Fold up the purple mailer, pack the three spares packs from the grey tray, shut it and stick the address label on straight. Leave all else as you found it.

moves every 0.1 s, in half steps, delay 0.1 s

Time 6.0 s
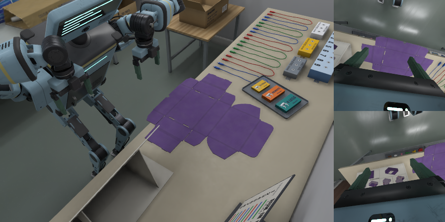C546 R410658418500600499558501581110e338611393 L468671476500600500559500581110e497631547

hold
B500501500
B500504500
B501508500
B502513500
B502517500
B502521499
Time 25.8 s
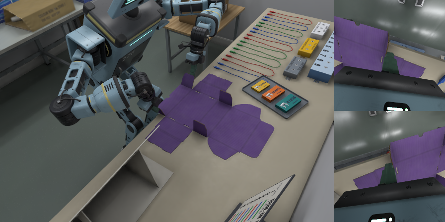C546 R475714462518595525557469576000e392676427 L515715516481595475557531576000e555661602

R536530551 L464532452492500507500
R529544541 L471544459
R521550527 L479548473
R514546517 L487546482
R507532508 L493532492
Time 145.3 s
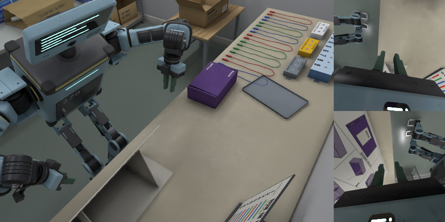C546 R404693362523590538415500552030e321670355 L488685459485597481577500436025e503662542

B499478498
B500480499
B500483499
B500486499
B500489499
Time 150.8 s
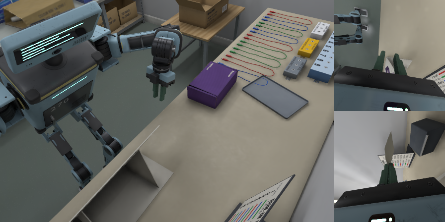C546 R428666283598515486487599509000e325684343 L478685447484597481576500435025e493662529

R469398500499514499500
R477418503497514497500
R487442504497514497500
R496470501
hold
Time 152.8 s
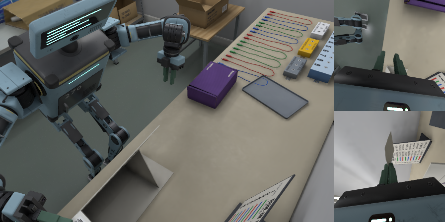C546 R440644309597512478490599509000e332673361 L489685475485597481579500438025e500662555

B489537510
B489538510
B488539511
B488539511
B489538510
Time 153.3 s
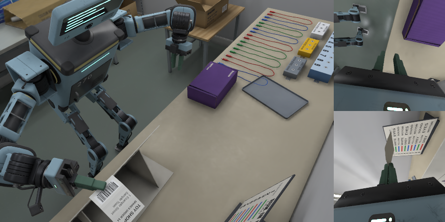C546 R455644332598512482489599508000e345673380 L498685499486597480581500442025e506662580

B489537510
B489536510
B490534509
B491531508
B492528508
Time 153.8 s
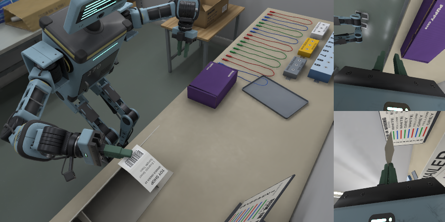C546 R469644354598512485489599508000e357673398 L506685523487597479583500445025e510662604

B492526507
B493523506
B494519505
B496515504
B497512503
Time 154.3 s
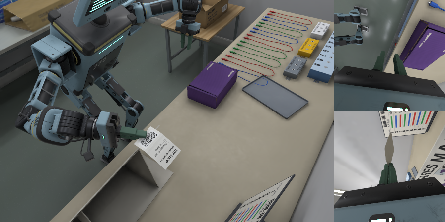C546 R477644369598512488489599507000e365673411 L510685539487597479585500447025e513662621

B498508502
hold
hold
hold
hold
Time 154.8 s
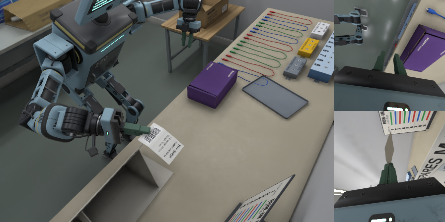C546 R479644371599512488489599507000e367673414 L511685541487597479585500447025e514662625

hold
hold
hold
R512500529 L512500493
R526500561 L526500485
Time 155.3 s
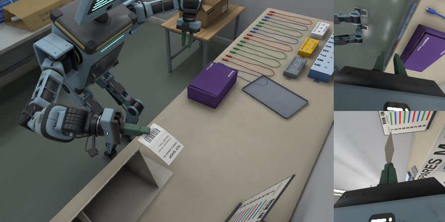C546 R479644372599512488489599508000e367673414 L511685541487597479585500447025e514662625

R540500590 L539502478
R547500607 L546502475500502500500
R552502623 L552500473
R554506629 L551500472
R553516630e542506503 L551500472
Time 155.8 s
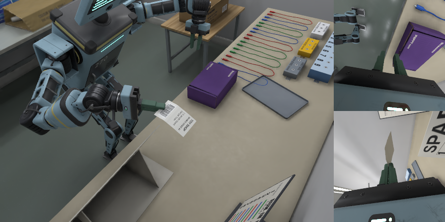C546 R491645399599512488489599507000e368673414 L523685535487597479584500446025e515662618

R551528629 L553500470
R547538627 L553500470500502500500
R546548625 L551500472e502486456
R542554623 L551500472
R541556624 L553500470
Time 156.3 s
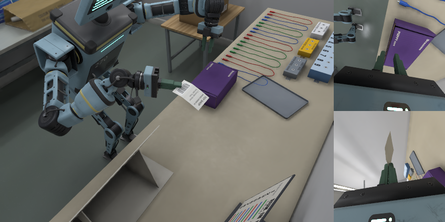C546 R504654433599512488489599508000e382680417 L537685527486597480584501445025e516660606

R541558624 L553502470
R542556623498500501500 L551500472
R542558623 L549500468
R539558623 L544502462500502497500
R539558623 L528504454
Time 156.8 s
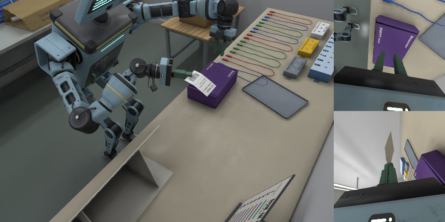C546 R515669466598512488488599508000e403693428 L550685519486597480584500445025e515657591

R539558623e573540578 L512504446
R539560623e567538582 L491506444500500500500
R539562618e559536586 L478506447
R535560604e546534581 L472506449
R530556580e530528567 L470506453499502498500
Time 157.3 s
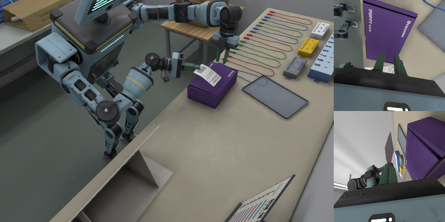C546 R526685498598512488488599508000e422705449 L549687505486597480583500444025e510655574

R522550553e518522547 L473506460
R515540534 L479504468
R508522514 L490502483
hold
hold
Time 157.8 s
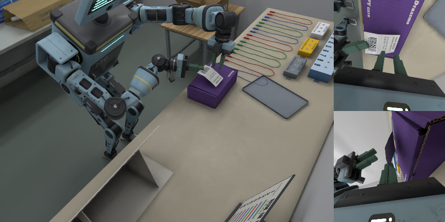C546 R531695508598512487489599508000e427710461 L544688497487597480582500443025e508655569

hold
R500500500
R501502502 L500504500
R503518508 L500524500
R506534511 L500544500
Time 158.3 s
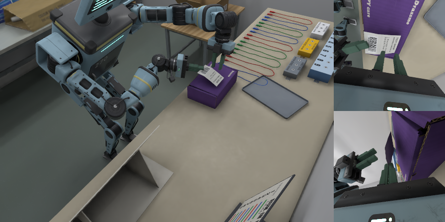C546 R531695508598513488488599508000e427710461 L544689497487597480582500443025e508655569

R503538508 L501552502e511522512
R498532504 L500550500
R496528501 L500548500
R497522502 L500548500
R498514501 L502540499
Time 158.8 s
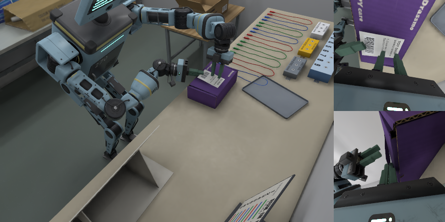C546 R531704510598513488488599508000e425715463 L544702497486597480582500443025e510662572

L500534500
L500528500
R500500500499500498510 L501524502
R500498500499500498509 L501516502
hold
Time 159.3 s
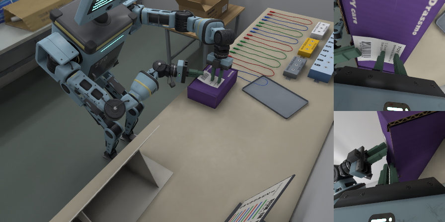C546 R531704510599512488489599508009e424716463 L544709497487597479582499443025e511667573

L500514500
R498504501
R486502511
R467498522 L500510500
R444492539e492512506 L494490505
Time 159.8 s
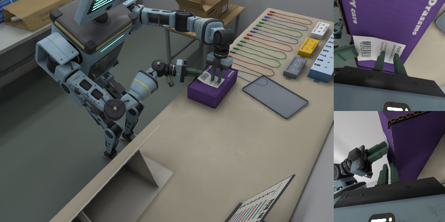C546 R529705512598512488489599508008e424716464 L544709497487597479582499443025e511667573

R432484543501500502500e493512508 L484472512
R440484520504500505500e490508497 L462470526
R454484489507502510500 L443486538
R460482463510502513500 L450508533
R450480447509500516540 L472524519
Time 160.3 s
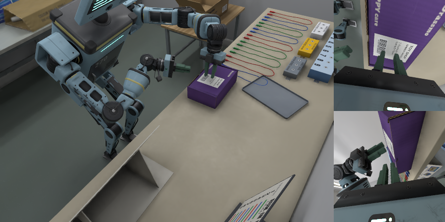C546 R514701516598517488484598512008e421718463 L535704503487597480582499443025e514667583

R444474435509500516540 L488532507
R446470431511500514540e470480440 L496530501
R453466428511500514540 L501520502e501502502
R461464424512500516500 L501516502
R466464421510500517500 L501496502
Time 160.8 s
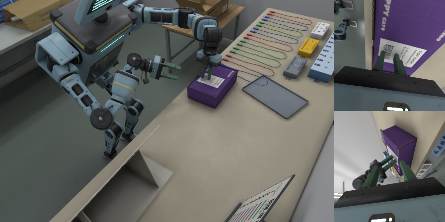C546 R500693498594532490471593520066e413715448 L533709505487597479582499443025e515670588

R468462421509502516500 L502468506503500500540
R468460424511502514500 L511434522501500502540
R468460427511500514500 L523414548500500500540
R472468439511500514500 L538426574500500500528
R481478454511500514500 L548450591
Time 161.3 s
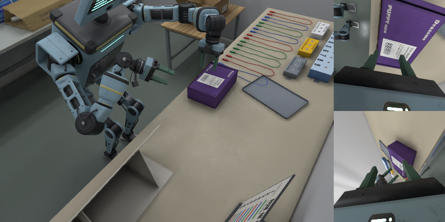C546 R491683478589545494458586529070e404706435 L536695512487597480582499443064e516665591

R491488474508500511500 L554464602e503482568
R497494490 L553468605e500482567
R499498498 L553468605e499484558
L553470605e497486552
L547472590e496484541
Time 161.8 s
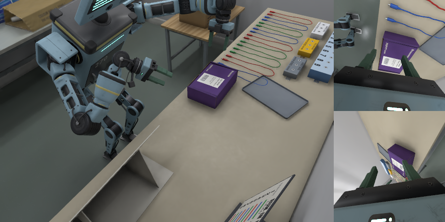C546 R488681473586551496453582533070e402702431 L551686539487597480582500443070e516660607

L536478568
L520488540
L508496517
hold
hold
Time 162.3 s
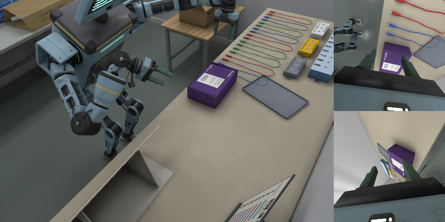C546 R488681473586551496453582533070e402702431 L558682551487597480582500443070e515657614

hold
hold
hold
hold
hold
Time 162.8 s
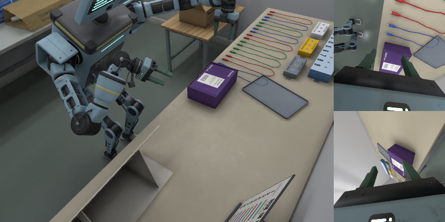C546 R488681473586551496453582533070e402702431 L558682551487597480582500443070e515657614

hold
hold
hold
hold
hold
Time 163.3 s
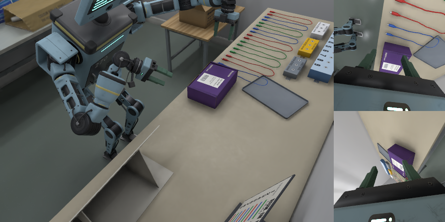C546 R488681473586551496453582533070e402702431 L558682551487597480582500443070e515657614

done
